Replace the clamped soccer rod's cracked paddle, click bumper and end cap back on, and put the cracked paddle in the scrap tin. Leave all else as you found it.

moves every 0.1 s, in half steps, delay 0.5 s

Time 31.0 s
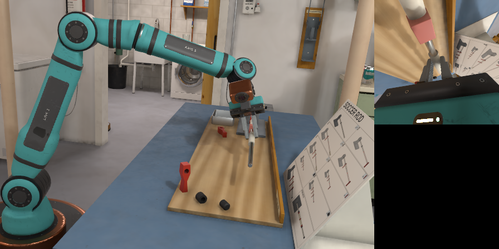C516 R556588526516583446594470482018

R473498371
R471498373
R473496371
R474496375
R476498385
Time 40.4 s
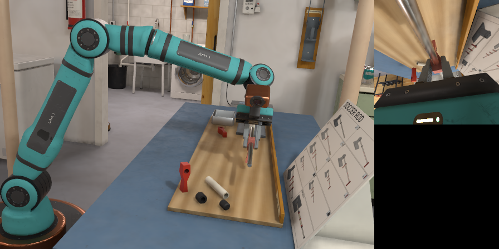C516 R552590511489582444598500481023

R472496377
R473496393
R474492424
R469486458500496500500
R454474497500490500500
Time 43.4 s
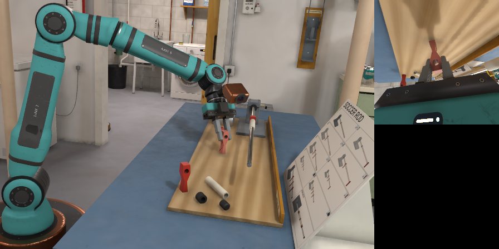C516 R537597544523582448592500540023

hold
hold
hold
hold
R495472513500500500504
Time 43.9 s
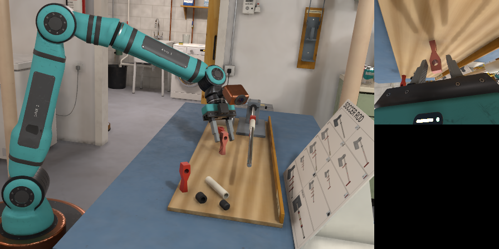C516 R537598544523582447592500540047

R490450529
R489442555500502498500
R491456575498506498500
R501480600496510499500
R506498617494512499500
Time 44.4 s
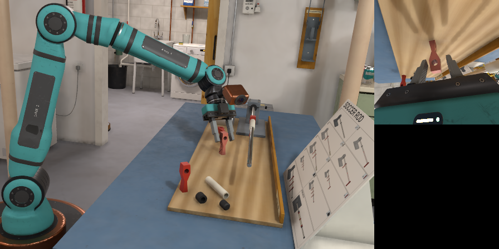C516 R537597544523582447592500540048

R508510627493514497500
R507510631493514497500
R505510632493514497500
R505510632494514499500
R507512629494514499500
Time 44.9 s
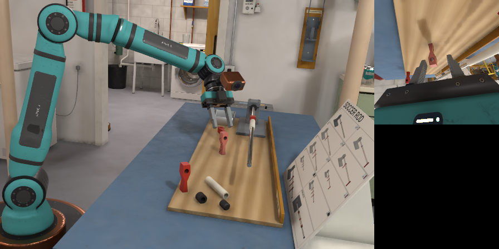C516 R535589559522581445593500537051

R507512623494514499500
R505510603494512499500
R504506579496510499500
R501502545
R498500521
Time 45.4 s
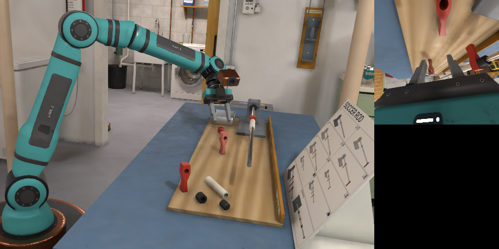C516 R537592588517577438596500527051

hold
R498496500
hold
hold
hold
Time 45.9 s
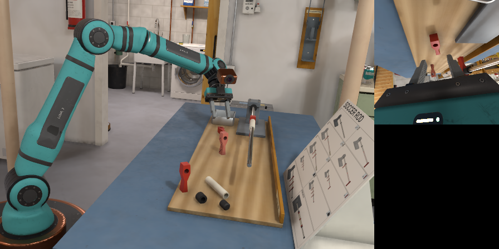C516 R539594606513574434598500519051

R501520494500502498500
R503544487500506498500
R507556484
R505552485500504500500
R502540489500502500500
R498530492
R497518495
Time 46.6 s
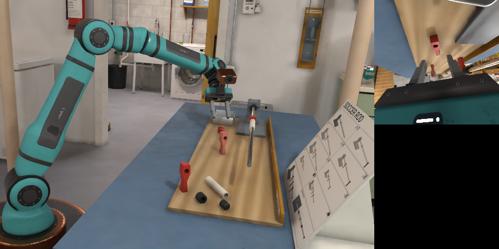C516 R539595607513575435598500519051

R497508496
hold
R498498498500500500460
R498496498500500500460
R498496498500500500462
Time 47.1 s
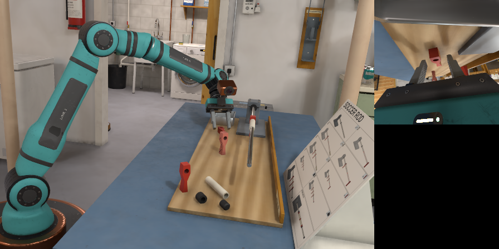C516 R540605604511574434599500516051

hold
hold
hold
R499466494
R497436486502500500500
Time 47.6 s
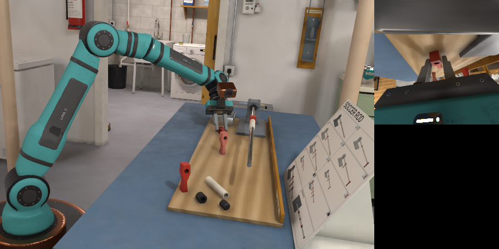C516 R540607604511574434599500516023

R497410464510502500500
R495408440520504500500
R496416415530506498500
R494424401534506497500
R494432393535506499500
R493436389535506499500
R493444387536506498500
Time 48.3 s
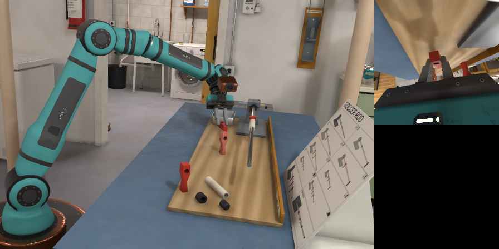C516 R540599602511575435599500516022

R492448383536506498500
R489458380536508498500
R489466378536508498500
R486476376536508498500
R486484376536506498500
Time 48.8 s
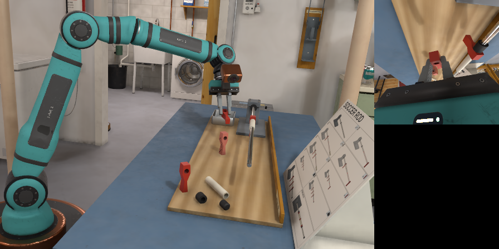C516 R539583581508589455599496511022

R484492375536506498500
R484498375535506499500
R482504375535506499500
R482506375535506499500
R482508375535506499500
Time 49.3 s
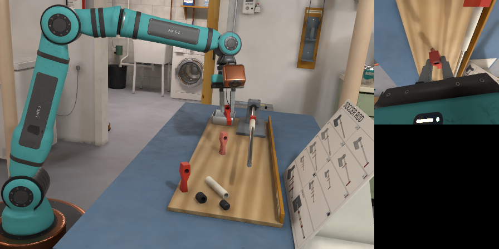C516 R538575555507598481600493504022

R484506375535508499500
R484506375535508499500
R484506375535506499500
R484504375535506499500
R484504375535506501500
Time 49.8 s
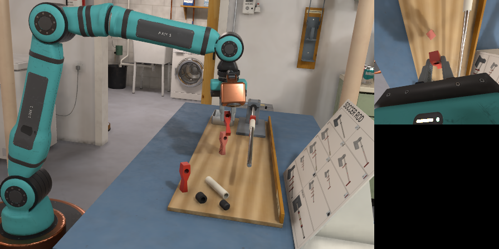C516 R535575529508599509600493498022

R484504375537506500500
R486504376536506498500
R497508378536506498500
R514514383536506498500
R540524398537506500500
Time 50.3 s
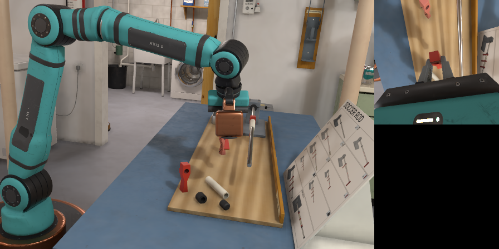C516 R532577501509593534599493491022

R558530414535506501500
R560536445529506500500
R549536471520504500500
R533536499512504498500
R518532517506502499500
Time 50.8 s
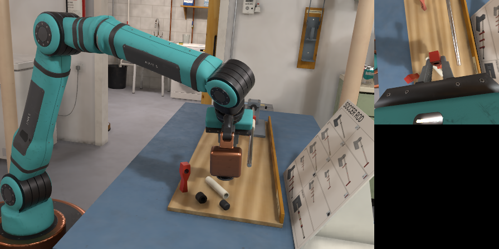C516 R530579474512581558599496485022

R508524519
R503512514
hold
hold
hold
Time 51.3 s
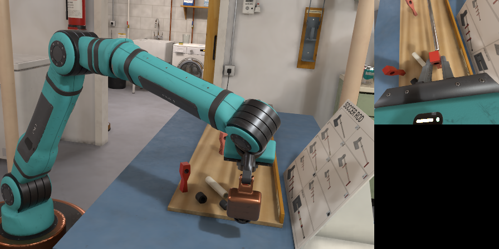C516 R542587462514567572598500481022

hold
hold
R499498504
R501498506
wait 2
R498496502
hold
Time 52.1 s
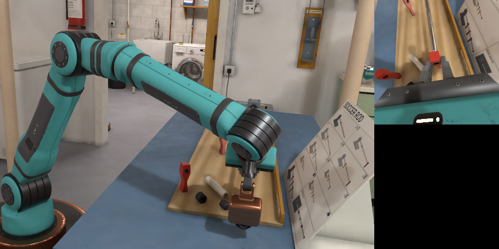C516 R543590464515567573598500480022

hold
R499496504
R500496508498498500500
R501496512
R501496516
R501496516
R501498516
hold
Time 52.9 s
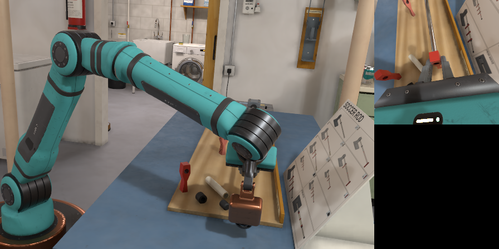C516 R543590465515567573598500480022

hold
hold
R498496502
hold
R499496506
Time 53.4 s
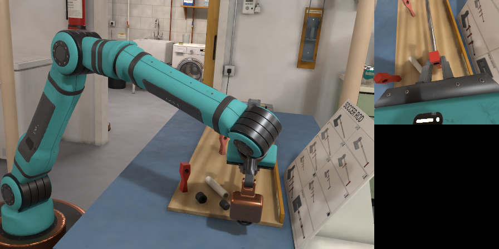C516 R544590468514567573598500481022

R504496528
R509496553
R512496565
R510496559
R506496540
R503496522500500500524
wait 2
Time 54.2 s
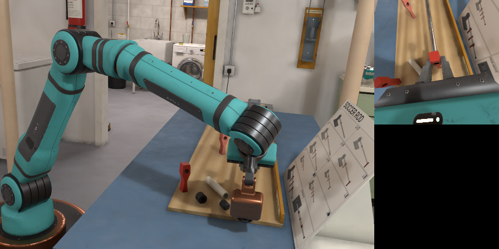C516 R544590472514567573598500481022

hold
hold
hold
R495472487
R490448473
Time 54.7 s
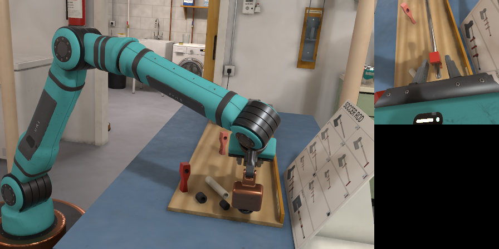C516 R546590479514567573598500481047

R483436469
R479444476496500499500
R477462486485496499500
R474480495475490497500
R472494502464486495500
R466504505458484495500
R463506508456484495500
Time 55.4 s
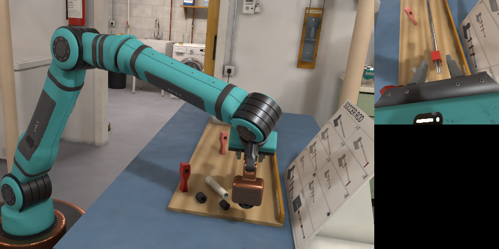C516 R545584476514567573598500481046

R459510509456484495500
R461512510456484495500
R464514512456484495500
R466514511454484495500
R468516513454484495500
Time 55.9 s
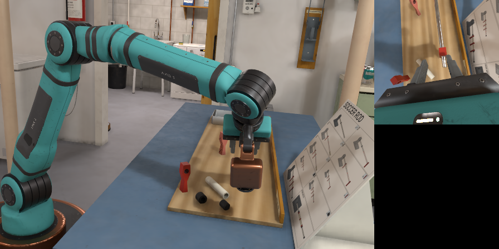C516 R539580474511579560599495488046

R470518512456484495500
R472518512456484495500
R476520511456484497500
R478522513456484497500
R482526512456484495500
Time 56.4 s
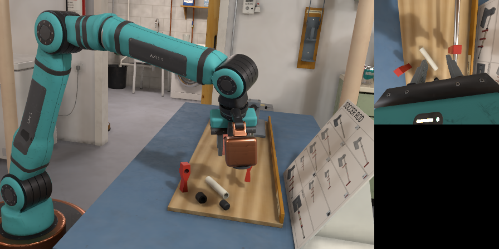C516 R531583476509594532599490503046

R484528512456484495500
R486528513456484495500
R488528513456484495500
R489528515456484495500
R490528512458484495500
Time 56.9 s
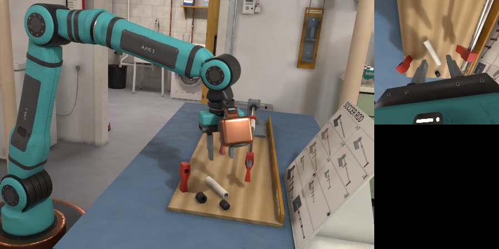C516 R526588478510600501598490519046

R492522512466488495500
R494516509475490497500
R495508505485494497500
R496504503
hold
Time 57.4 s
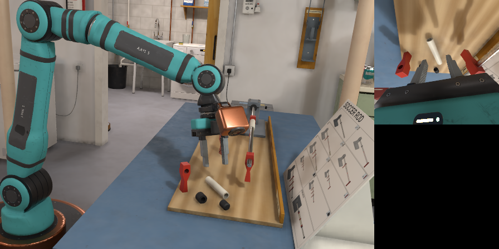C516 R523594480514595473595495532046

hold
hold
hold
hold
R498496498
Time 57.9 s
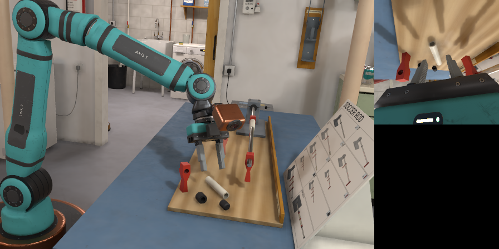C516 R522598482520587455592500540046

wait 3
R500522490498500500500
R502544481
R502556481
R501548487
R499528496
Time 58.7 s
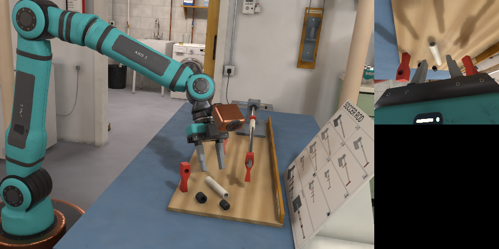C516 R522598482520587455592500540046

hold
hold
R498498500500500500460
R498498500500500500460
R498498500500500500460
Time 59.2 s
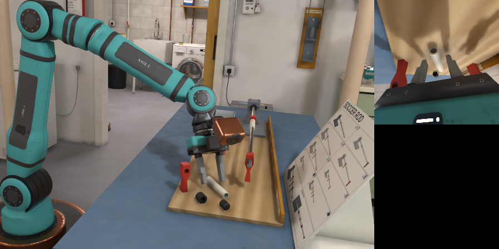C516 R523607479520587454592500540046

hold
hold
hold
R503476493500502498500
R507456484501508496500
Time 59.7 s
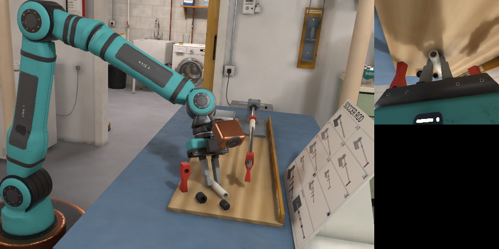C516 R523608479520587454592500540019

R514446468502518489500
R519450455501530485500
R525456442500536482500
R528458437502540479500
R532462436502540479500
R534462440502540479500
R544464446500540480500
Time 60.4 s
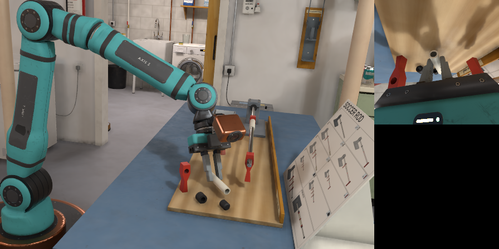C516 R524603476520586454593498536019

R550466455500538480500
R550470467500536482500
R543476479501530484500
R533482499499520488500
R522490516
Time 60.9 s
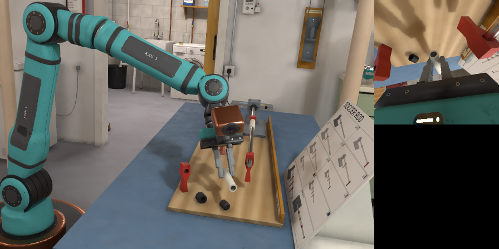C516 R530595465519585450598484511019

R514492526500504498500
R507494525
R505496522
R502498520
R501498514
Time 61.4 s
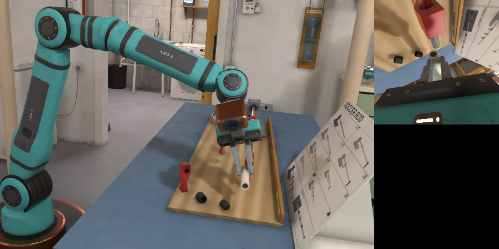C516 R540589456516583446594471484019

hold
R499498504
R498498502
hold
R499496504
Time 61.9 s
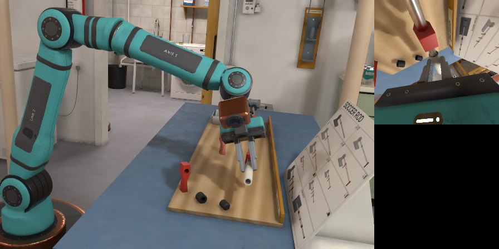C516 R543588461516582446593470481019

R504496528
R510496557
R516498587
R519498600
R520498606
R520496604
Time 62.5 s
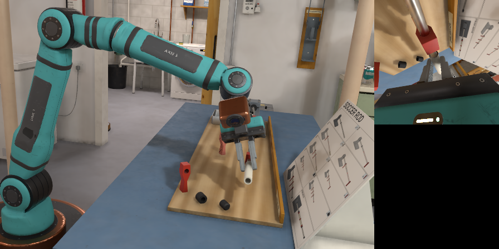C516 R543588462516582446593470482019

R515496591
R513496571
R507498543
R503498522502500500528
hold
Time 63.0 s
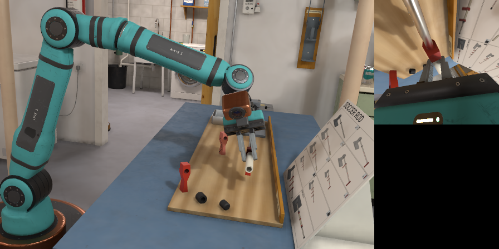C516 R547588482516582445593469482019

hold
hold
hold
hold
R490478502
